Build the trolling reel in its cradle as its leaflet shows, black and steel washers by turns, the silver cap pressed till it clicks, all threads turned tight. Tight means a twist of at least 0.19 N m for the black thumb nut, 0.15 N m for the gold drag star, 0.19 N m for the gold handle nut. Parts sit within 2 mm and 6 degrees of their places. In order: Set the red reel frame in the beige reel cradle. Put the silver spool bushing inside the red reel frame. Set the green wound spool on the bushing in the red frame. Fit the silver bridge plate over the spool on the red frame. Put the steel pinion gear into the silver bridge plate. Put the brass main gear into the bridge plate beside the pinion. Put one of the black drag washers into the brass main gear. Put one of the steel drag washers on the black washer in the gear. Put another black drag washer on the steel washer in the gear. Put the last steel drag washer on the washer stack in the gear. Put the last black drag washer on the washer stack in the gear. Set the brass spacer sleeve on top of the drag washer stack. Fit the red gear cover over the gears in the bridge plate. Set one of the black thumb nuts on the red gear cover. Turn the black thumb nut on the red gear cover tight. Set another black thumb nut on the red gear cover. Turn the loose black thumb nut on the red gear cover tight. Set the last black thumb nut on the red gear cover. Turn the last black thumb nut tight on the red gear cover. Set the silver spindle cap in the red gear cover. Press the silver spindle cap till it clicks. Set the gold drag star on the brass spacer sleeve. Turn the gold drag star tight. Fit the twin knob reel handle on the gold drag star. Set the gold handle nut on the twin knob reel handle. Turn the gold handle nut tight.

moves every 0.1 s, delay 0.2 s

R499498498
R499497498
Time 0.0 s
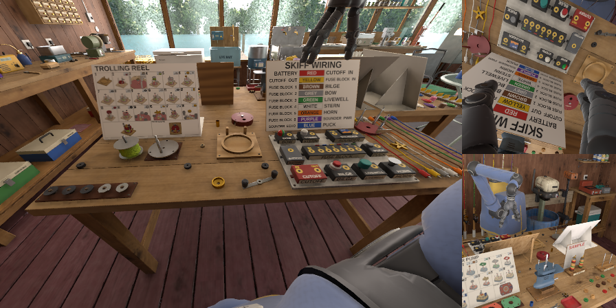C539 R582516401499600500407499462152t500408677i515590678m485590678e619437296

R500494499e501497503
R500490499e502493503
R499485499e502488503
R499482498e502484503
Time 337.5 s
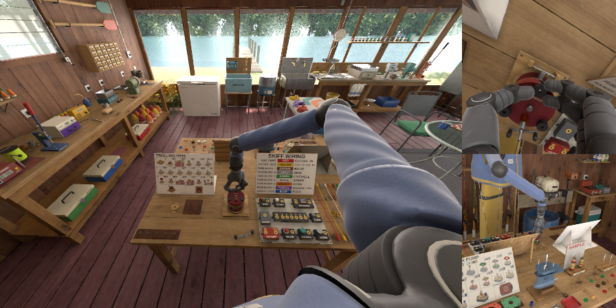C539 R508706411500600500588500547014t500481659i515517661m485517661e596562387

Rt500504499i500496499m500497499
R499499499t500504499i500496498m500497499
R499499499500515500500i500495498m500496499e499504500
R499499500500535500500t500505498
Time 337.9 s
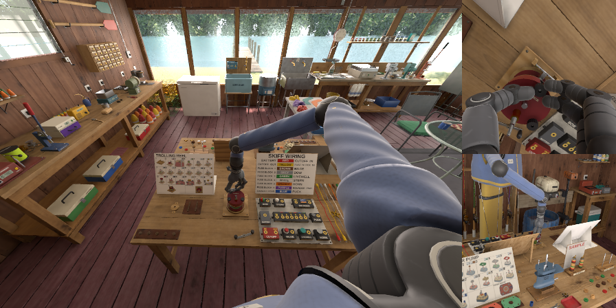C539 R508706411500600500580500560013t500481658i515517660m485517659e596561388

R499499500500548500500i500494497m500495498
R499499500500552500500t500506497
R500499500500552500500i500493497m500494498e503514498
R500499500500552500500t500507497m500494497
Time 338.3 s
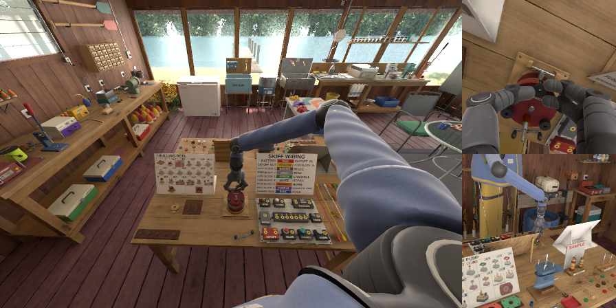C539 R508707411500600500597500523013t500482658i515517660m485516660e598565387

R500499500500551499500
R500499500500552500500t500508496i500492496m500493497
R500499500501552500500e503514497
R501499499501552500500i500491495m500492496
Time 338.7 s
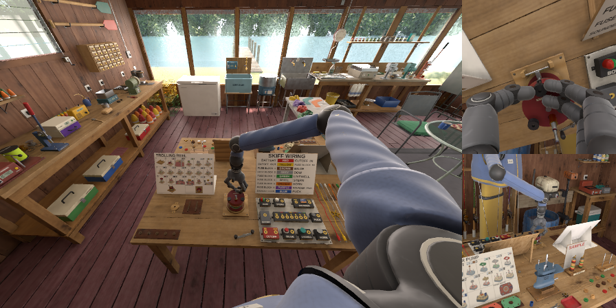C539 R508706411500600500587500451012t500482658i515517661m485516660e600569386

R501499499500551500500i500491496
R501499499500551500500i500492496e503512497
R501499499500552500500
R500499499500552500500m500493496
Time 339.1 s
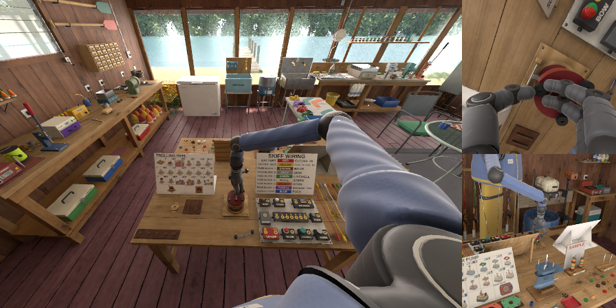C539 R508706412500600500530500405012t500482658i515517661m485516660e602575384

R501499499500551500500t500507496e502512497
R501499498500551500500m500493497
R500499498500551500500t500507497
R500499498500552500500e504511496
